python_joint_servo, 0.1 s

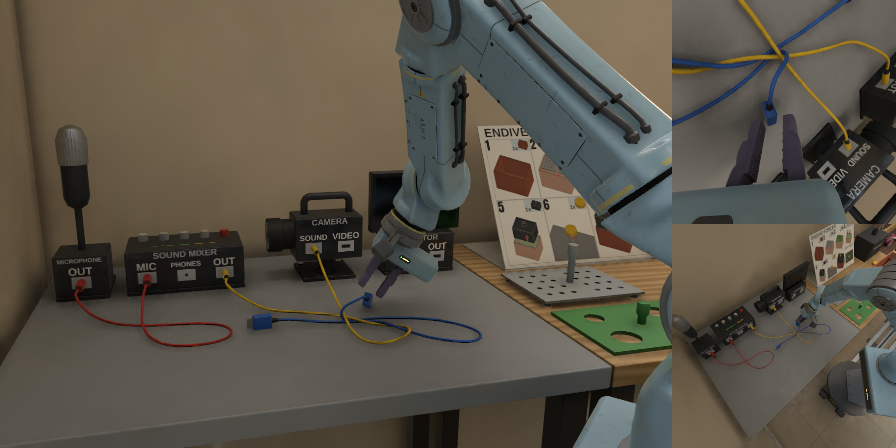R joints 3 43 -36 115 74 55 -57, 555 -190 50, 48 20 -85, 74 42 52, 22. Torso joints 453. Camera 62 598 372, 56 -79 -24, -82 -58 0
arm.servo_j([0.055, 0.759, -0.635, 2.000, 1.296, 0.966, -0.991])
arm.gripper.move(0.022)
torso.move(0.453)

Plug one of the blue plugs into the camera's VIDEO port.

arm.servo_j([0.069, 0.801, -0.666, 1.922, 1.116, 1.086, -0.671])
torso.move(0.452)
